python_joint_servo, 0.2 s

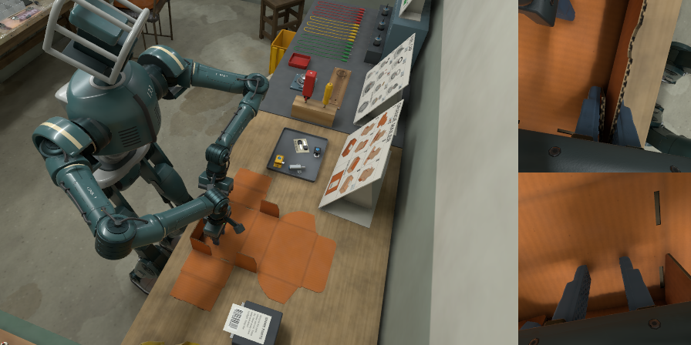R joints 88 26 -109 97 -94 70 -116, 441 -81 23, 0 1 -100, 14 -99 -1, 34. L joints 80 29 -102 116 68 -62 9, 367 12 34, 10 -29 -95, -99 -14 -6, 11. Torso joints 374. Base. Camera 804 -584 1100, -27 58 -77, 88 47 5
right.servo_j([1.531, 0.449, -1.898, 1.692, -1.646, 1.224, -2.019])
right.gripper.move(0.034)
left.servo_j([1.395, 0.513, -1.785, 2.029, 1.192, -1.081, 0.158])
left.gripper.move(0.011)
torso.move(0.374)
base.move(0.000, 0.000, 0.000)

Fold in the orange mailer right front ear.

right.servo_j([1.516, 0.444, -1.905, 1.678, -1.658, 1.211, -2.023])
right.gripper.move(0.050)
left.servo_j([1.392, 0.511, -1.789, 2.023, 1.194, -1.082, 0.154])
left.gripper.move(0.007)
